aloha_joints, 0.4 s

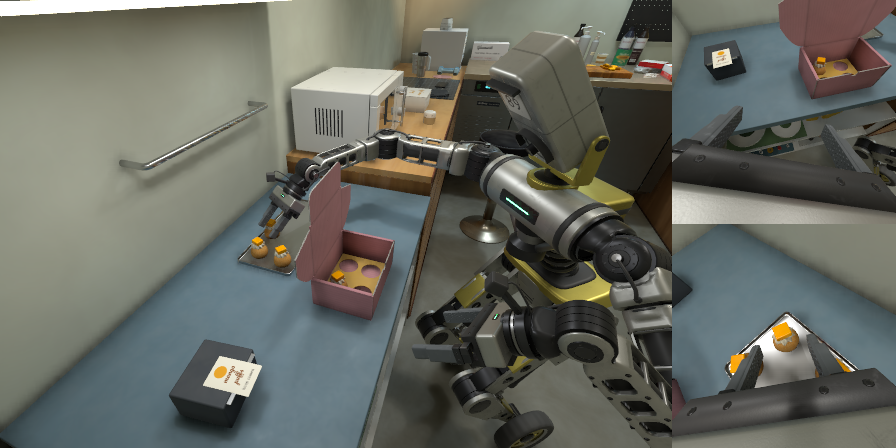R joints 92 48 -95 69 -87 40 0, 680 -294 85, 68 26 -69, 35 -94 -1, 62. L joints 27 59 1 127 -93 77 -20, 428 220 175, 55 -59 -59, -81 -54 -22, 110. Torso joints 238. Base. Camera 674 509 651, -20 -79 -58, -97 26 -2
[0.471, 1.024, 0.016, 2.225, -1.619, 1.346, -0.341, 1.00, 1.598, 0.840, -1.664, 1.204, -1.526, 0.702, 0.005, 0.56, 0.238, 0.000, 0.000, 0.000]

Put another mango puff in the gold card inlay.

[0.471, 1.024, 0.016, 2.225, -1.619, 1.346, -0.340, 1.00, 1.519, 0.739, -1.658, 1.065, -1.520, 0.634, -0.038, 0.56, 0.238, 0.000, 0.000, 0.000]
